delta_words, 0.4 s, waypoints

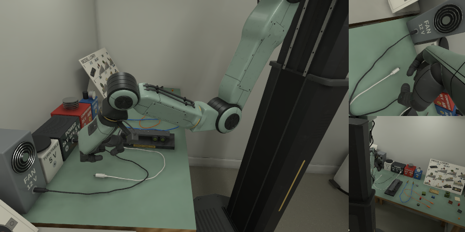R -174 414 494, 16 87 47, -92 31 -25, 12, tips 22 35 129, 24 78 131, 8 53 90, -13 48 79. Base. Camera 1263, 4 46 89, 100 -9 0

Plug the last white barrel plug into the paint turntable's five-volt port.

R right 15 down 5 away 2 tipnear 4 cw 22 tipleft 8 open 1t500500500m500500500r500500500 B500500500
